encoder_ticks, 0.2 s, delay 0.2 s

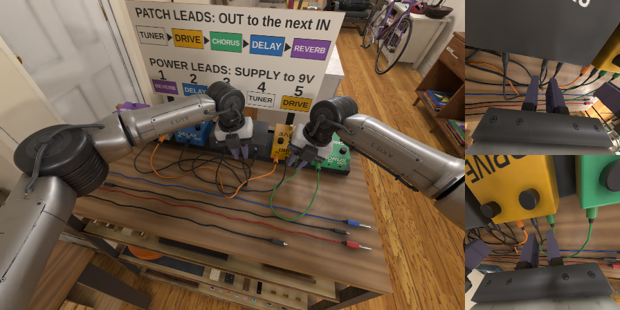R joints 94 19 -93 67 -77 78 -127, 650 -66 86, 3 25 -97, -10 -96 -25, 16. L joints 94 23 -93 70 -77 79 -128, 648 92 87, 3 -25 -97, 10 -96 25, 16. Torso joints 227. Base. Camera 238 18 517, 66 16 -73, 23 -97 0
3121,2267,987,2813,1171,2938,604,16,3120,2307,993,2839,1169,2946,593,16,227,0,0,2048

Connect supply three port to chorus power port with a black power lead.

3159,2362,951,2988,1145,2933,963,16,3163,2490,948,3020,1154,2971,890,16,227,0,0,2048
